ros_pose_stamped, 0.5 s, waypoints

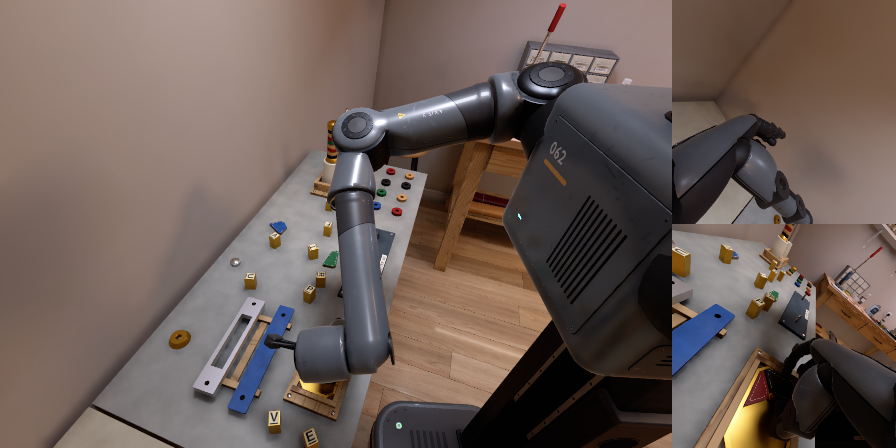R 389 -15 877, 2 2 -100, -40 -92 -2, 19, tips 16 20 108, 26 68 107, 6 44 69, -13 41 62. L 518 308 1289, 45 -88 -16, -86 -47 19, 96, tips 17 13 122, 29 -106 123, 6 -107 125, -18 -107 121. Base. Camera 406 326 1519, 0 -76 -65, -100 -4 5
right_pose: {position: {x: 0.3887, y: -0.0154, z: 0.8769}, orientation: {x: -0.979, y: 0.205, z: -0.008, w: 0.010}}
right_gripper: {position: 0.0194}
right_thumb: {thumb_x: 0.0163, thumb_y: 0.0202, thumb_z: 0.1082}
right_index: {index_x: 0.0260, index_y: 0.0682, index_z: 0.1075}
right_middle: {middle_x: 0.0056, middle_y: 0.0440, middle_z: 0.0691}
right_ring: {ring_x: -0.0133, ring_y: 0.0411, ring_z: 0.0615}
left_pose: {position: {x: 0.5176, y: 0.3085, z: 1.2888}, orientation: {x: 0.685, y: -0.334, z: 0.517, w: 0.391}}
left_gripper: {position: 0.0960}
left_thumb: {thumb_x: 0.0169, thumb_y: 0.0126, thumb_z: 0.1220}
left_index: {index_x: 0.0291, index_y: -0.1060, index_z: 0.1235}
left_middle: {middle_x: 0.0056, middle_y: -0.1069, middle_z: 0.1246}
left_ring: {ring_x: -0.0180, ring_y: -0.1070, ring_z: 0.1210}
base: {forward: 0.0000, left: 0.0000, turn_left: 0.000}

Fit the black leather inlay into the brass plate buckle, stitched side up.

right_pose: {position: {x: 0.3900, y: -0.0168, z: 0.8856}, orientation: {x: -0.979, y: 0.205, z: -0.007, w: 0.010}}
right_gripper: {position: 0.0291}
right_thumb: {thumb_x: 0.0174, thumb_y: 0.0150, thumb_z: 0.1082}
right_index: {index_x: 0.0272, index_y: 0.0799, index_z: 0.1088}
right_middle: {middle_x: 0.0056, middle_y: 0.0440, middle_z: 0.0721}
right_ring: {ring_x: -0.0133, ring_y: 0.0406, ring_z: 0.0640}
left_pose: {position: {x: 0.5177, y: 0.3082, z: 1.2888}, orientation: {x: 0.685, y: -0.334, z: 0.517, w: 0.391}}
